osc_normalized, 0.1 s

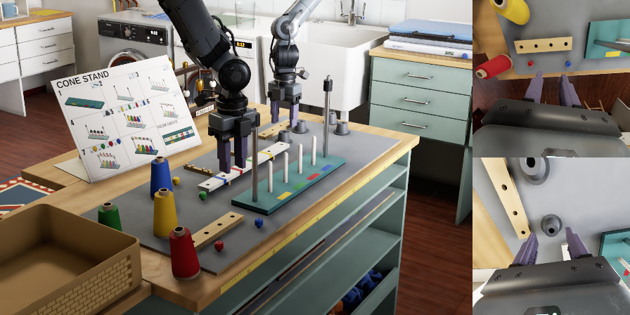R 408 -262 80, 0 0 -100, -100 1 0, 56. L 181 318 185, 0 0 -100, -25 -97 0, 33. Base. Camera -615 1397 742, 55 -75 -37, -81 -59 -1

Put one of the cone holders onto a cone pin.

[-0.004, 0.005, -0.068, 0.000, 0.000, 0.000, -0.19, 0.000, 0.000, 0.000, 0.000, 0.000, 0.000, 0.29, 0.000, 0.000, 0.000]
